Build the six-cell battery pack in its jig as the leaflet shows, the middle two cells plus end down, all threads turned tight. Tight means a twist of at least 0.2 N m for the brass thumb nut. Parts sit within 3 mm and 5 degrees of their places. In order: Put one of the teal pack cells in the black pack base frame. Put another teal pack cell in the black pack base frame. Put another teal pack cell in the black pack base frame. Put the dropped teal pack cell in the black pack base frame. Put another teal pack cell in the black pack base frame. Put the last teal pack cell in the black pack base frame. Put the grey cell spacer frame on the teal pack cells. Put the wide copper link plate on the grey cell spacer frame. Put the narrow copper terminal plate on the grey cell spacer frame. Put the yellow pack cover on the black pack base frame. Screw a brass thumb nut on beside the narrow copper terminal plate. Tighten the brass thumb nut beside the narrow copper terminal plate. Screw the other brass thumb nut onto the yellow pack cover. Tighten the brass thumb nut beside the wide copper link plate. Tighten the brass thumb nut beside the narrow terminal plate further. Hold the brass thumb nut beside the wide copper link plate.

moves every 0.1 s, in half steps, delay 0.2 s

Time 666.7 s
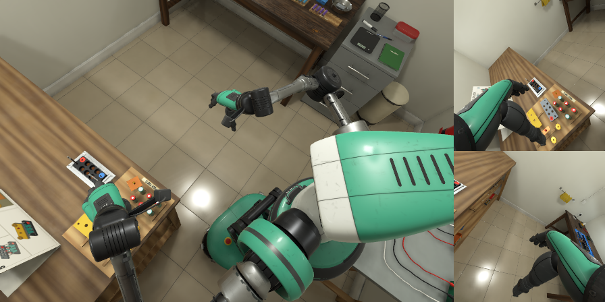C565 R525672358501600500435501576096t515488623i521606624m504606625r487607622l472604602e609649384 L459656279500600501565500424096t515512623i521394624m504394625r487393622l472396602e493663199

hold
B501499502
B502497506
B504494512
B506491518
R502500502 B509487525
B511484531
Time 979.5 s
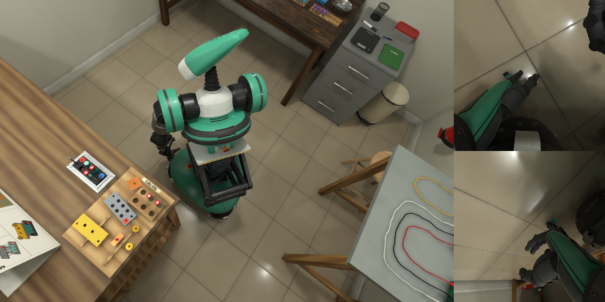C565 R477899463417521551495590456040t515520624i524574626m506574625r490540566l478539560e569801446 L474930417576562480546427450046t569411585i533354594m506345601r477353594l451376582e454801395

Lt491491493i495503504m498501501r503501501l507500502
Lt491493496m498500500r503501502l506499500
Lt493496499i499501501m498499499r504501501l504500500
Lm497499499r504501501
Lm497499498r505500499
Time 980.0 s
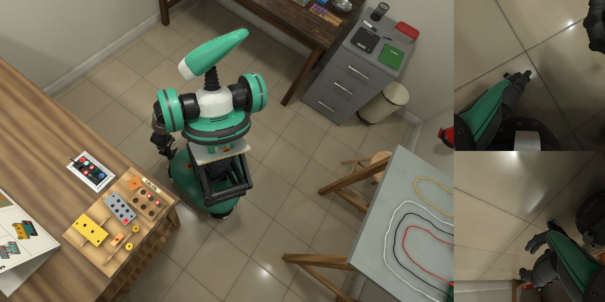C565 R477899463417521551495590456040t515520624i524574626m506574625r490540566l478539560e569801446 L474930417576562480546426450031t557397575i527357597m506346601r478355597l459377586e454801395

L495496503t502501500m496499499r506500500l500500499
L491486507t502500499l500500499
L485472516498502498500t501500499m495501500r507501501
L486456524499504496500t499499499m495503502r507501501l500500499e423476474
L485442542499504494500r508500500l499497496
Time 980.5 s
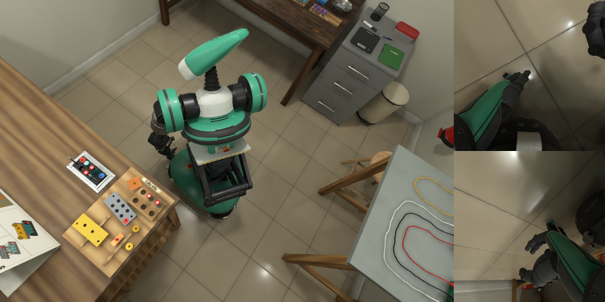C565 R477899463417521551495590456040t515520624i524574626m506574625r490540566l478539560e569801446 L473928418576561480546426450031t557397575i527356597m507345600r479355597l461380589e452801393

L487430557497504491500m494501500r508501501l499496495
L490426575495504491500m493500500r508501501
L493426584495504491500m492499499r508501502
L498428589498504489500r509501502
L502428589498504489500m491500500r509501501
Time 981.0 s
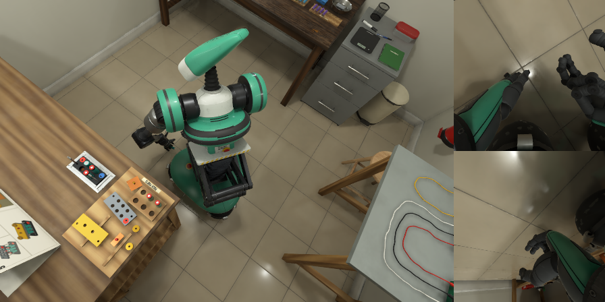C565 R477899463417521551495590456040t515520624i524574626m506574625r490540566l478539560e569801446 L470912432579556475539423450029t556396574i527356597m507347602r480356598l461380589e432793391

L508430588498504489500r510500500
L513430585498506489500m490501501
L517434572497506491500m490501501
L523438558497504493500m489501501r511500500e485486532
L522448538497504493500
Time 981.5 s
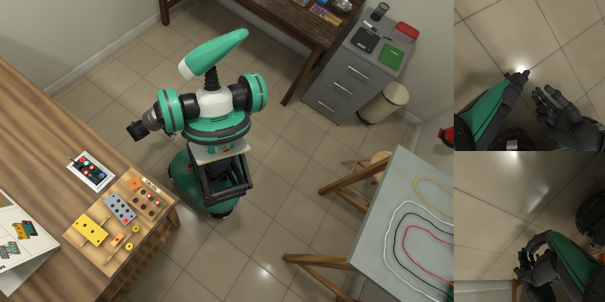C565 R477899463417521551495590456040t515520624i524574626m506574625r490540566l478539560e569801446 L472892456583548470530418451029t556396574i527356597m507347602r481355597l461379588e425788400

L521458520m488500500
L517472505499502496500
L512482500m487501499r512501501
L506490499m487502501
Lm486501500r512501500
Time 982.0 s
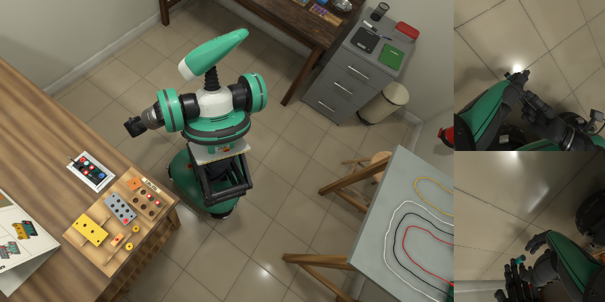C565 R477899463417521551495590456040t515520624i524574626m506574625r490540566l478539560e569801446 L477882461584544468526416452029t556396574i527356597m507347603r481355597l461379588e422786403

Lm486500499r513500499
Lm485500498r513501500
hold
Rt500502500i500498500m500498500 Lm485500498
R487504506502504502500t500505500i500494500m500495500 Lr514502502
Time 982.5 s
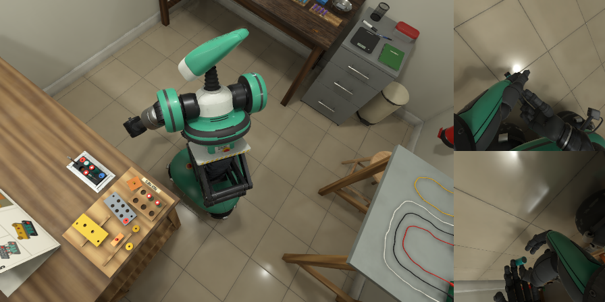C565 R477899463417521551495590456040t515520624i524574626m506574625r490540566l478539560e569801446 L478881461584544468525416452029t556396574i527356597m506347603r481354596l461379588e422786403

R474510512502506502500m500495500 Lm484500498
R468512511502506502500t500504500i500494500m500495500 Lr515503502
R474510512t500503500i500494500m500495500 Lm483500499r515503502
R482504509502502500500t500503500i500494500m500495500 Lm483500498
R493502505500502500500t499503500i500494500m500495500 Lr516503503
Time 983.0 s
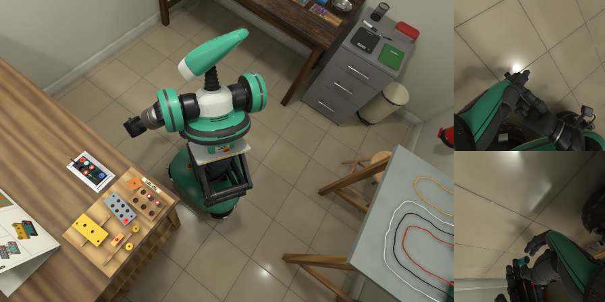C565 R472901465418518555492590458028t516525624i524567626m506569625r490540566l478539560e562801444 L478881461584544468525416452029t556396574i527356597m506348602r481355597l461379588e422786403

Rt499504500i500494500m500494500 Lm482500497
Rt500504500i500494500m500494500
Rt500504500i500494499m500494499 Lm482500498r517503503
Rt500504500i500497499m500494499 Lm481500498
Rt500499500i500499499m500495500 Lr517503502
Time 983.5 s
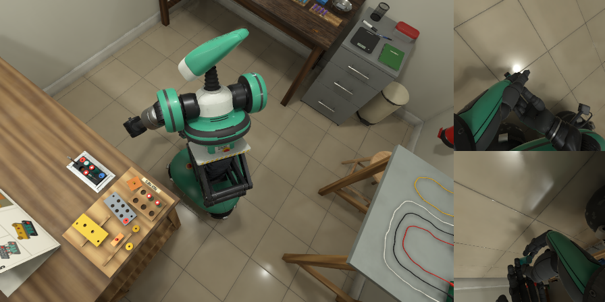C565 R470901466419518555492590458015t515530624i524559626m506560626r490540566l478539560e557800445 L478881461584544468525416452029t556396574i527356597m506347602r481355597l461379588e422786403

Rt500503499i499497499m500499499 Lr518505503
Rt501509497i499494498m500497498r500500498l501500498 Lm498500499r502499498
Rt501516496i498492498m500496497r500500497 Lt501501501i501500500m498499499
Rt501515496m500495498l501500497 Lt505504502i503499499m498498498r501498498l499498497
Rm499494497r500500497l501500497 Lt508508506i505498497m498497497r500498499l497498497
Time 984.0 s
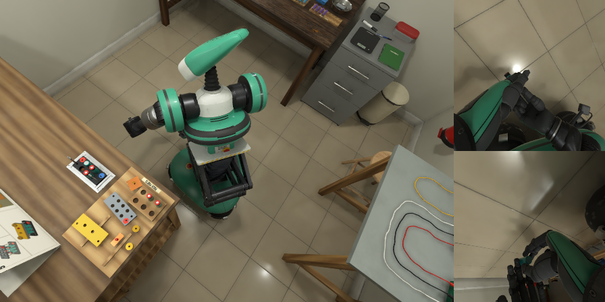C565 R470901466419518555492590458011t515531624i524557625m506557625r490540565l479539558e557800445 L478881461584544468525416452029t556396574i527356597m507347602r480355597l461379588e421786402

Ri498491497r500500497 Lt511512508i506498497m498497496r498498498l494497495
Rr500500497l500500498 Lt509511508m498497496r498498497l492497495
Rr500500497l500500498 Lt505507505l493498495
Lt501504504
Rr500501497l500501498 Lt502503502m499498498r500499498
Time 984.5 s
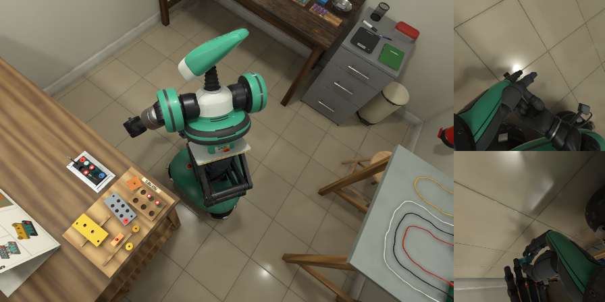C565 R470901466419518555492590458010t515532624i523557626m506557625r490540560l479539555e557800445 L478881461584544468525416452045t568409584i534354593m507344599r477353594l453377583e422786402

Lt502502500r500499499
L498494500t501501501m498499499r500499499
Rr499501498l500501498 L498488500t500501501
L496482501
L493476503
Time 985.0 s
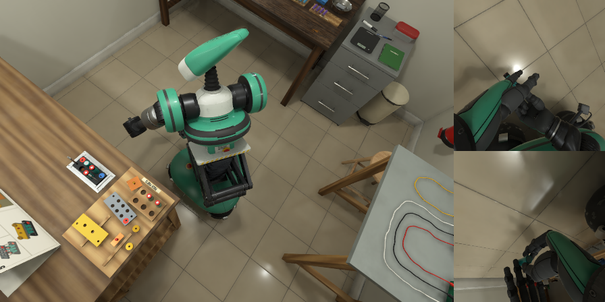C565 R470901466419518555492590458010t515532624i523557626m506557625r490541557l479540552e557800445 L477880461584544468525416452049t569412586i534354593m506342597r477352593l451377582e421785402

Rr500502499l500501499 L484470510m500501501r500500501
L475464514m501501501
Rt502514495i499491496m500493497 L464462521
Rt502515495 L453462527
L446468534
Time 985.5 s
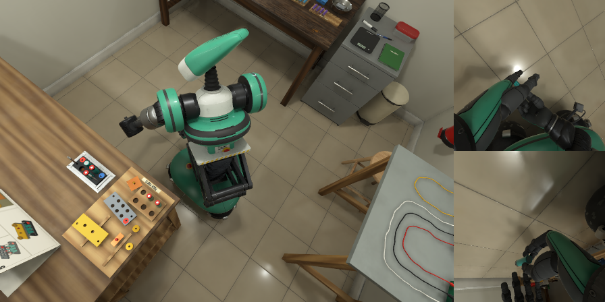C565 R470901466419518555492590458010t515532624i523557626m506557625r490543556l478542551e557800445 L473874463584544468526416452049t569413587i534354593m505343598r477353594l451377582e418782401

Ri498491497 L439476539
L444484536500500498500
L453490531
L471496518
hold
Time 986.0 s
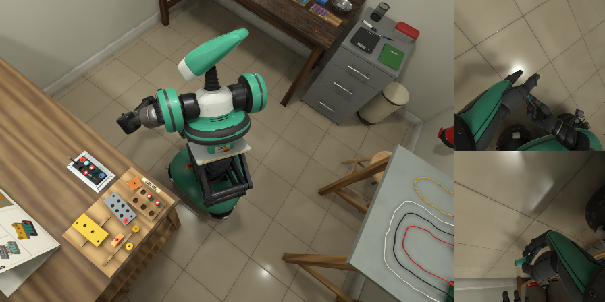C565 R470901466419518555492590458009t515532624i525557626m506557625r490543556l478542551e557800445 L458867473584544468525416452049t569413587i534354593m506343598r477353595l451377582e415779405

hold
hold
R504494513502494498500
R507490530507488497500
R512482549509480495500
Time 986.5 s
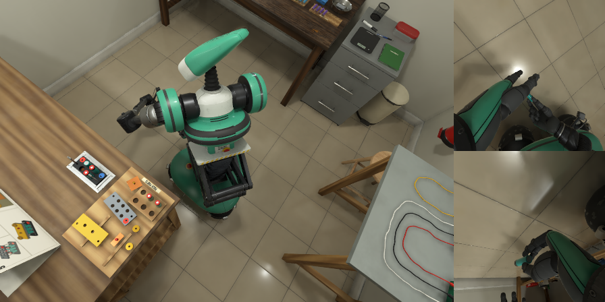C565 R470901466419518555492590458009t515532624i525557626m506557625r490543556l478542551e557800445 L456867474584544468525416452049t569413587i534354593m506343598r477353595l451377582e415779406

R515474559513474496500
R520468566513472496500e549494538
R520464564515472494500e550494528
R522460564515472494500e548490530
R522456562515472494500
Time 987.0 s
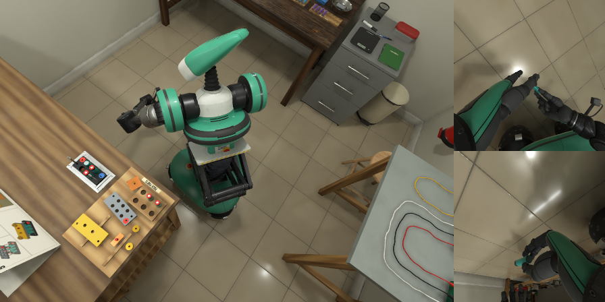C565 R474895479410517539504594466009t515532624i525557626m506557625r490543556l478542551e566799453 L456867473584544468525416452049t569413587i534354593m506343598r477353595l451377582e415779406

R523452560515472494500
R523450556517474495500
R524446554517474495500i497490496
R526446551517474495500
R527444549517474495500
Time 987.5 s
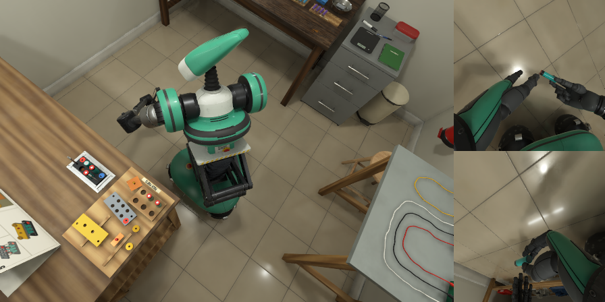C565 R479884494404519519515597483009t515532624i524557626m506557625r490543556l478542551e578794464 L456867473584544468525416452049t569413587i534354593m506343598r477353595l451377582e415779406

R529444547517474495500
R529440545517474495500
R532440544517474493500
R532440540519474493500
R532440538519476493500
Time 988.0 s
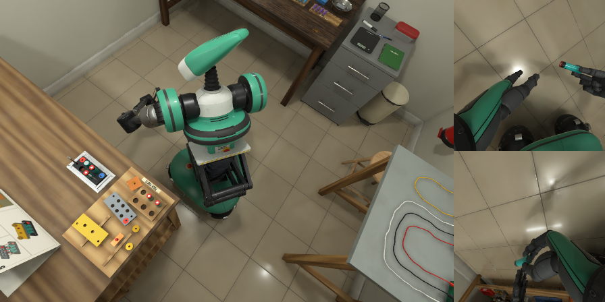C565 R488868507403524497524597504010t515532624i524557625m506557625r490543556l478542551e590784476 L456867473584544468525416452049t569413587i534354593m506343598r477353595l451377582e415779406

R533440534517476493500
R533438532518476491500
R536438530518476491500
R536438528518476491500
R539438524518476489500
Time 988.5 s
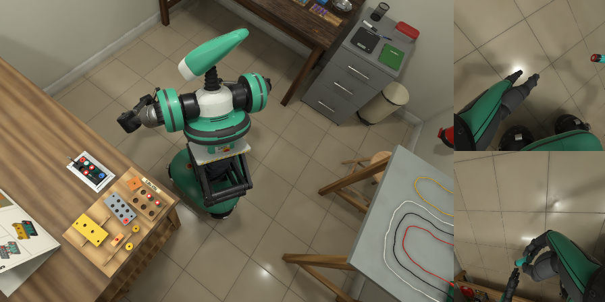C565 R496854515407532482528593524010t515532624i524557625m506557625r490543556l478542551e598776481 L456867473584544468525416452049t569413587i534354593m506343598r477353595l451377582e415779406

R537440520518478489500
R532452515516482490500e527462510
R522466512511486494500
R511482506
hold
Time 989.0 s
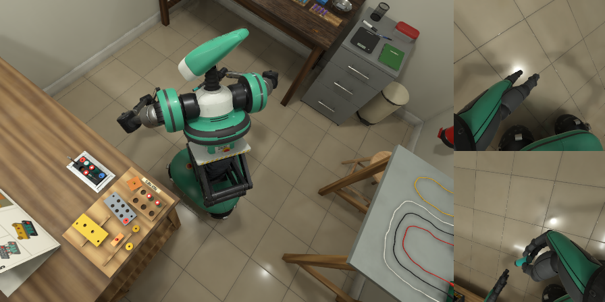C565 R506840521416545471530585544010t515532624i524557625m506557625r490543556l478542551e607764485 L456867473584544468525416452049t569413587i534354593m506343598r477353595l451377582e415779406

R500498500
hold
R500498500 L500498500
R500492500 L500492502
R500480502502500500500e499488492 L500482502e509488497
R499466504e496476485 L497470504502500500500e519478495
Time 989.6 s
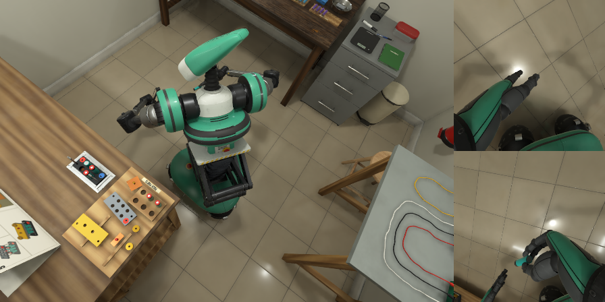C565 R506839521416545470529585544010t515532624i524557625m506557625r490543556l478542551e608763485 L456867473584544468525416452049t569413587i534354593m506343598r477353595l451377582e415779406

R500456502e491462482 L498458502e527466496
R500454498e489458482 L500454500e529460497
R500448500502500500500e491452482 L502448502e527456496
R500444500e493450483 L502444500e523454494
R500450498e490452484 L500450498e523454496
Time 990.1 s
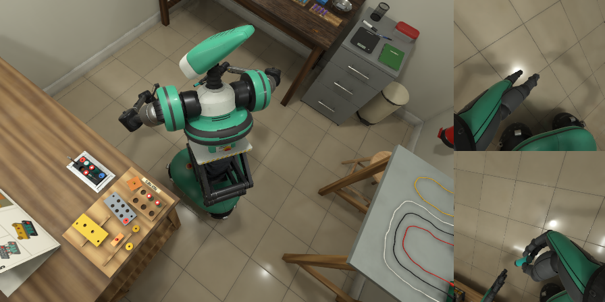C565 R506829522416545470529584546010t515532624i524557625m506557625r490543556l478542551e607756482 L456857475584544468525417451049t569413587i534354593m506343598r477353595l451377582e419772405

R500456500e488454486 L500456498e526454500
R500458500e486454486 L500458500e526454502
R500460500e488454486 L502460500502500500500e528454504
R500458498e486452486 L502460498e528452504
R500456498e486450486 L500456500e527450506
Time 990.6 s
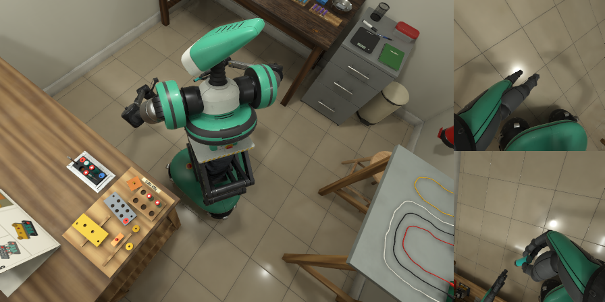C565 R506816522416545471529584546010t515532624i524557625m506557625r490543556l478542551e604744478 L456844475584544468525417451049t569413587i534354593m506343598r477353595l451377582e426760405

R500456500e486452486 L500456500e529450509
R502458500e486454486 L502458498e529450509
R500456500e488452486 L500456498e527448508
R500458500e486452488 L500456498e528446515
R500460498e484452487 L500458498e532444517
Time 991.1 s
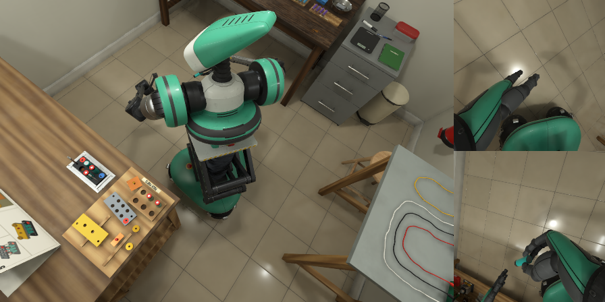C565 R506805522416545471528584546010t515532624i524557625m506557625r490543556l478542551e601731474 L456833475584545469526417450049t569413587i534354593m506343598r477353595l451377582e433747406

R500458498e486452488 L502458498500500500500e533442520
R500456498e486452488 L502450502e526440516
R502458498e486454488 L501440508502500500500e515440508
R500458500e486454488 L496430514506500503500e504442499
R500458498498500498500e486454488 L496426514506500503500e501442494
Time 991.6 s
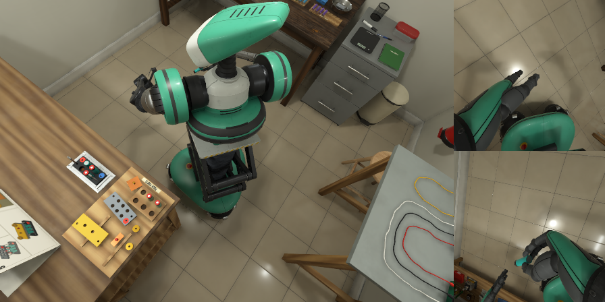C565 R506794522416545471529584546010t515532624i524557625m506557625r490543556l478542551e597718471 L456821475584545469526417450049t569413587i534354593m506343598r477353595l451377582e440732410

R500458498e483454489 L494428513506500503500e502440498
R500460498e486456488 L496430514506500503500e506440501
R500460498e486456488 L496430514506500503500e504440501
R500462498e484456487 L496434512506500501500e508440503
R502470500e480458489 L497444508504500501500e518438517
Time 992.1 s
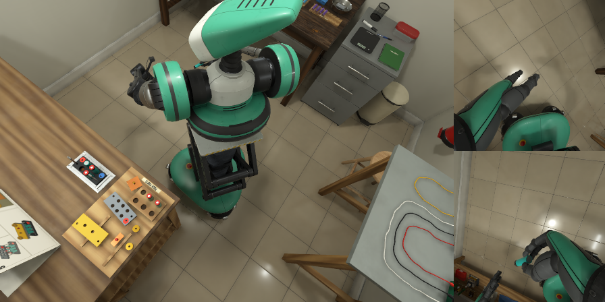C565 R506782521416545470529584546010t515532624i524557625m506557625r490543556l478542551e592704467 L454801479583549472528421446049t569413587i534354593m506343598r477353595l451377582e442714410

R500480498498502500500e479468491 L499460506e519448519
R500490498e489482494 L499478504502500500500e510470512
hold
hold
hold
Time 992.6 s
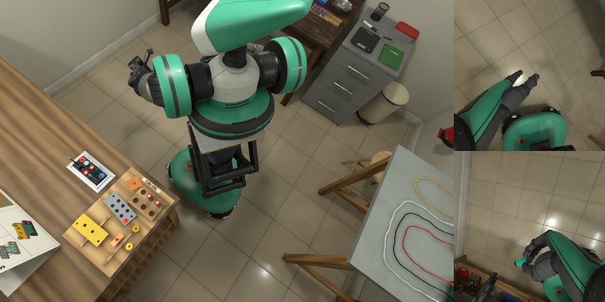C565 R506778521416545470530585544010t515532624i524557625m506557625r490543556l478542551e589697465 L454792481583550473528422444049t569413587i534354593m506343598r477353595l451377582e445703413

hold
hold
R492480501504492501500 L487482508504502501500
R479460503508486501500 L469464515508502499500
R467436503514480502500 L450442522512500498500
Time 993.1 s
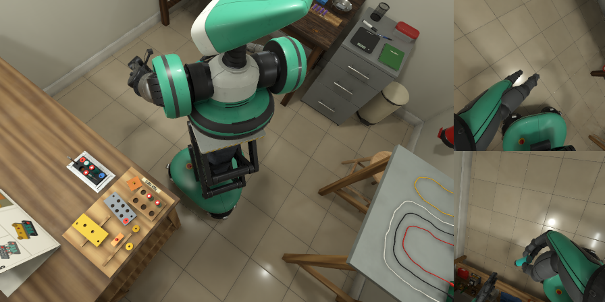C565 R506777521416545469529584546010t515532624i524557625m506557625r490543556l478542551e589697465 L453791481582550473528423443049t569413587i534354593m506343598r477353595l451377582e444703413

R460422500516474501500 L440430523517500497500
R458412497520470499500 L433418524520502499500
R461414494520468499500 L434414520520504499500
R465416488520470499500 L437414516518504499500
R468418487520470499500 L441414513518504499500
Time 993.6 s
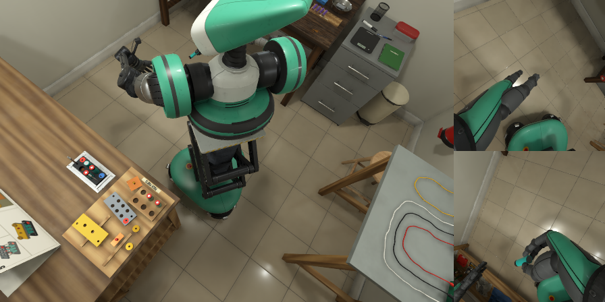C565 R497760520424550459517577562010t515532624i524557625m506557625r490543556l478542551e590692468 L439776487582553479527431433049t569413587i534354593m506343598r477353595l451377582e436700409

R472422485521472497500 L444412509518504499500
R475424482519472497500 L445410503518506501500
R477426480521472497500 L445408499518506503500
R481428479521472495500 L448406498520506503500
R486430475521472495500 L451404492520508503500
